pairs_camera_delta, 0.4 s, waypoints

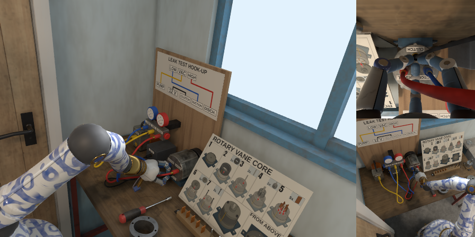R -52 241 1097, 60 32 73, -28 -77 57, 8, tips 0 -12 145, 11 6 144, -9 5 144. Base. Camera 1536, 10 -91 -41

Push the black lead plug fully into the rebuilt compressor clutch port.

position x=+2 y=-1 z=+2 rotation rx=+0.2 ry=-0.3 rz=+0.0 grip=+6 thumb thumb_x=+0 thumb_y=+24 thumb_z=-15 index index_x=-29 index_y=-16 index_z=-22 middle middle_x=+28 middle_y=-16 middle_z=-23
